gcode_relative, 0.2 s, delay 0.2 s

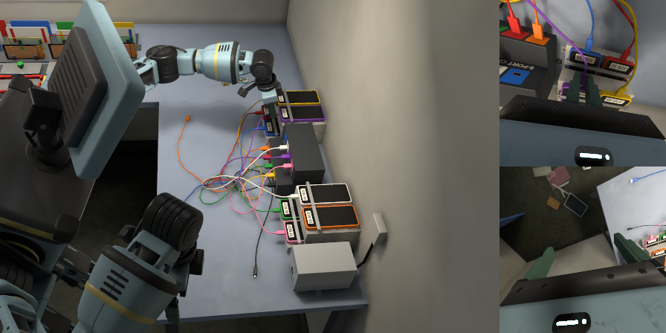R 420 -249 382, 0 0 -100, 0 100 0, 110. L 591 563 114, 25 5 -97, -19 98 0, 11. Base. Camera 523 -656 1184, 0 67 -74, 100 7 7

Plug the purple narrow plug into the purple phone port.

T2 G91 G1 X7.9 Y1.2 Z-0.2 A0.0 B-0.9 C-0.5 S0.0
M100 (base) -0.3 -0.1 0.0
